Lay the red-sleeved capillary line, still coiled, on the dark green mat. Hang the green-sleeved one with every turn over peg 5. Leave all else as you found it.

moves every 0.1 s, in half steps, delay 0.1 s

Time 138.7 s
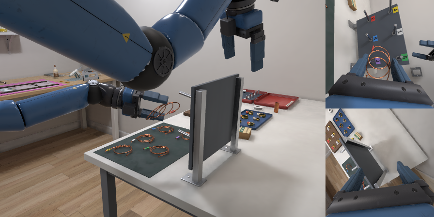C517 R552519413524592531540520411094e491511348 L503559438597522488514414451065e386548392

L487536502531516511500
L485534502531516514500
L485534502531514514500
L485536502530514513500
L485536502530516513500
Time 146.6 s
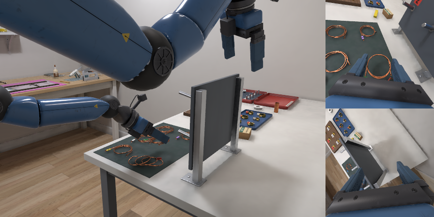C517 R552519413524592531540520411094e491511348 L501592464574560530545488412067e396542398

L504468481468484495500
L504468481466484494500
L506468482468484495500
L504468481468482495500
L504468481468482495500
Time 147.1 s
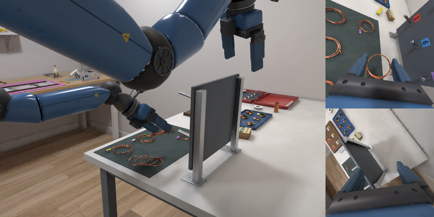C517 R552519413524592531540520411094e491511348 L502583459573564523557461428067e396542397

L504470481468484495500
L506468482469484493500
L506466482468484495500
L505468480468484495500
L504468481468482495500
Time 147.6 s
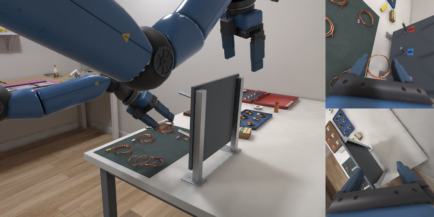C517 R552519413524592531540520411094e491511348 L504575454573566515564439454067e397541397

L504468481468482495500
L504466481468484495500
L504468481468484495500
L506468482468484495500
L506466482469484493500
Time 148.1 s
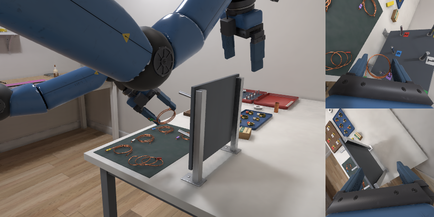C517 R552519413524592531540520411094e491511348 L505566449575566507566427486067e398541398

L504466481468482495500
L504466481466482494500
L506466482467484492500
L506466482468484495500
L506466482468484495500
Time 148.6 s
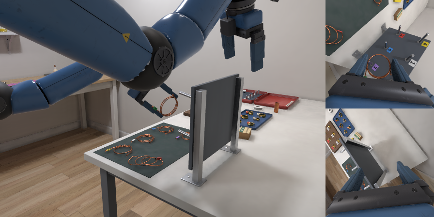C517 R552519413524592531540520411094e491511348 L506557444578563499562424520067e398540398

L506466482468484495500
L504466481468484495500
L503468483471484494500
L505472484474486496500
L503478488479490497500
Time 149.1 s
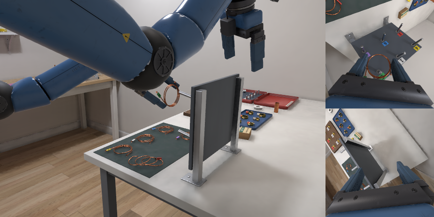C517 R552519413524592531540520411094e491511348 L508548439581558494553432551067e399540398

L502484492486492496500
L500492496
hold
hold
hold
L506502494
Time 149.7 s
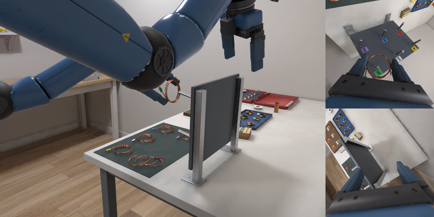C517 R552519413524592531540520411094e491511348 L508545438582556493549435559067e399540398

L513504489
L523506481497500501500
L529510475
L531512472500500500500
L532512470
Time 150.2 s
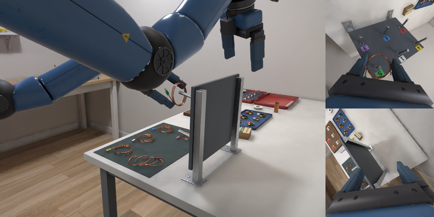C517 R552519413524592531540520411094e491511348 L514547433582556492549436559067e401539397

L530510474
L526512476
L519514483
L511516490
L505512496
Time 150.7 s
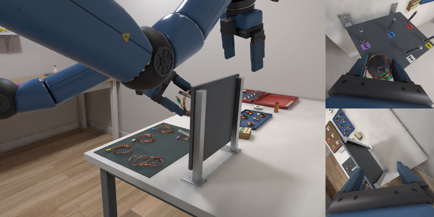C517 R552519413524592531540520411094e491511348 L521551427582556492549436559067e405538394

L502510497
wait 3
L498500499500500500527
hold
L500498500
hold
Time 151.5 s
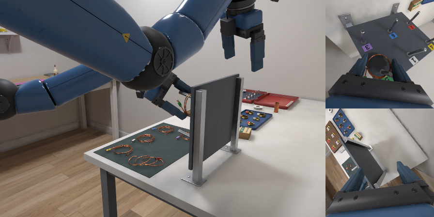C517 R552519413524592531540520411094e491511348 L521553427582556492549436559067e405538394

hold
hold
hold
hold
hold
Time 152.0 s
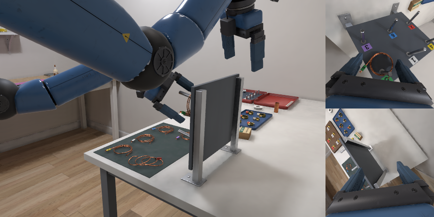C517 R552519413524592531540520411094e491511348 L521553427582556492549436559094e405538394

hold
hold
hold
L495500504
L488500509
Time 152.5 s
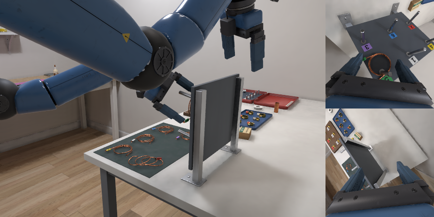C517 R552519413524592531540520411094e491511348 L521553427582556492549436559094e405538394

L479498515
L471496525
L462496533
L451492539
L448488541
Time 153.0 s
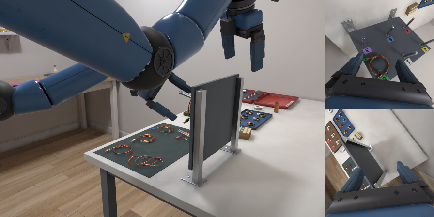C517 R552519413524592531540520411094e491511348 L515552432582556492549436559094e401540396

L450486540
L459488534
L469490525
L482494515
L491498507
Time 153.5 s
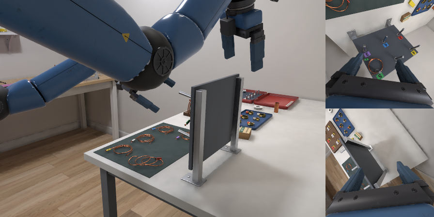C517 R552519413524592531540520411094e491511348 L503549442582556492549436559094e395541399

hold
hold
L501498498
hold
hold
